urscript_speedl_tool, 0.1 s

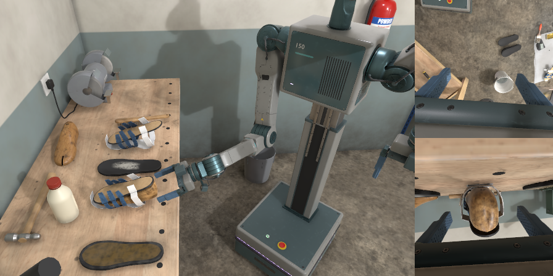R -173 792 752, -93 32 -20, 22 1 -98, 110. L 486 544 525, 0 100 0, 75 0 -66, 110. Camera 856, 0 61 80, 100 0 0

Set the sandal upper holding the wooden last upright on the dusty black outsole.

speedl(in_tool([-0.041, 0.003, 0.092, 0.34, -0.05, 0.14]), a=5) # right
rq_move(0) # right
speedl(in_tool([0.000, 0.000, 0.000, 0.00, 0.00, 0.00]), a=5) # left
rq_move(0) # left
